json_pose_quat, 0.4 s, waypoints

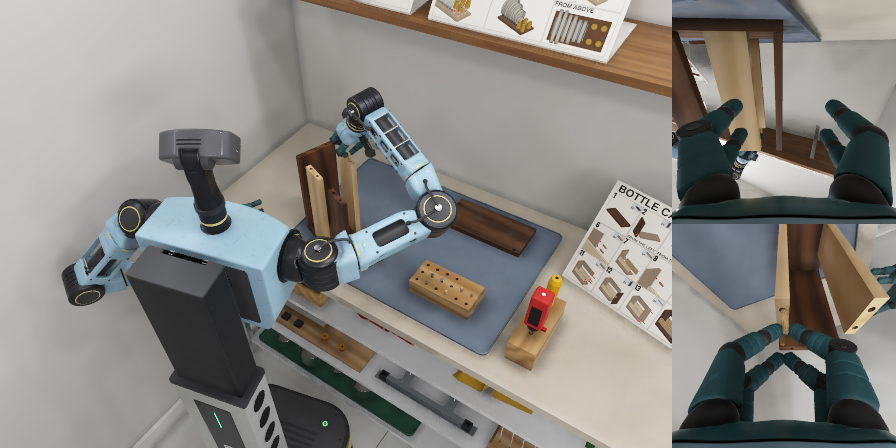R 489 -131 332, 31 40 -86, -79 61 0, 3, tips 19 -8 131, 19 12 131, -19 6 130, -19 -7 130. L 364 90 117, 81 -59 0, 59 81 0, 86, tips 19 51 131, 19 -51 131, -19 -51 131, -19 51 131. Base. Camera -655 -645 1291, 63 32 -71, 37 -92 -8
{"right": {"position": [0.489, -0.131, 0.332], "rotation": [0.234, -0.428, 0.865, 0.114], "gripper": 0.003, "thumb": [0.019, -0.008, 0.131], "index": [0.019, 0.012, 0.131], "middle": [-0.019, 0.006, 0.130], "ring": [-0.019, -0.007, 0.130]}, "left": {"position": [0.364, 0.090, 0.117], "rotation": [0.672, 0.219, 0.672, -0.220], "gripper": 0.086, "thumb": [0.019, 0.051, 0.131], "index": [0.019, -0.051, 0.131], "middle": [-0.019, -0.051, 0.131], "ring": [-0.019, 0.051, 0.131]}, "base": [0.000, 0.000, 0.000]}

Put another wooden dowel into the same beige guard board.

{"right": {"position": [0.491, -0.132, 0.331], "rotation": [0.219, -0.424, 0.869, 0.131], "gripper": 0.000, "thumb": [0.019, -0.005, 0.130], "index": [0.021, 0.006, 0.128], "middle": [-0.019, 0.001, 0.128], "ring": [-0.019, -0.003, 0.129]}, "left": {"thumb": [0.019, 0.052, 0.132], "index": [0.019, -0.052, 0.131], "middle": [-0.019, -0.052, 0.131]}}
